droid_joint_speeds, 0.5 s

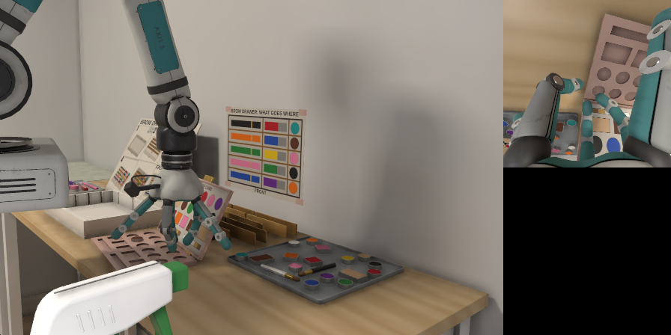R joints -9 20 142 3 18 -46, 375 52 61, 0 1 -100, 61 79 1, 30, tips 0 -23 146, 112 -37 129, 14 19 146, -13 19 146, -112 -37 129. Torso joints 680. Base. Camera 111 -809 347, 44 89 -15, 90 -44 2

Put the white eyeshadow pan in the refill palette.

[0.37, 0.30, -0.58, -0.01, 0.28, -0.85, 0.80, 0.000, 0.000, 0.000, 0.000, 0.000, 0.000, 0.000, 0.000, 0.000, 0.000, 0.000, 0.000, 0.000, 0.000, 0.000, 0.000, 0.000, 0.000, 0.000]
